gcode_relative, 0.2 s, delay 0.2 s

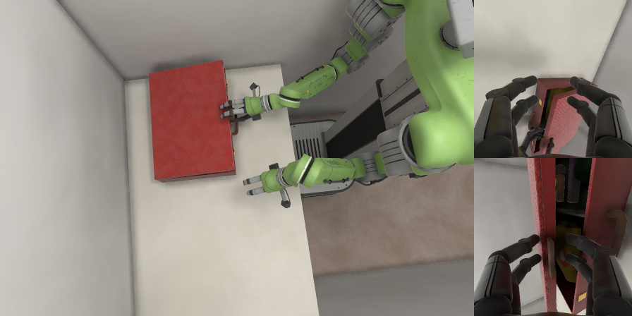R 513 -80 140, 91 1 -40, -40 0 -91, 40, tips 19 -28 147, 18 28 147, -18 28 147, -18 -29 146. L 435 213 222, 50 1 -87, 85 19 49, 50, tips 19 33 147, 18 -33 147, -18 -33 146, -18 33 147. Base. Camera 507 315 1257, -1 -19 -98, -99 10 -1

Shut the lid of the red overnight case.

T1 G91 G1 X-5.2 Y-0.3 Z-0.5 A0.0 B0.0 C0.0 S39.7
T1 M100 (thumb) -1.0 0.3 0.1
T2 G91 G1 X0.0 Y0.0 Z0.0 A0.0 B0.0 C0.0 S50.7
